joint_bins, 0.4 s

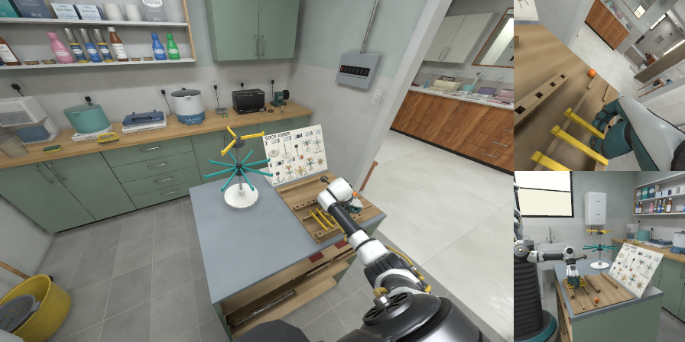R joints 10 43 75 5 -86 82, 371 -641 46, -5 0 -100, -2 -100 0, 16, tips 15 31 125, 24 62 126, 7 63 125, -10 40 66, -22 39 59. Torso joints 455. Base. Camera 69 -44 692, 72 -34 -60, -43 -90 0

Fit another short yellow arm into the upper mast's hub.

127 128 127 128 129 128 16 128 132 128 128 123 128 127 124 128 128 128 128 128 128 128 128 128 128 128
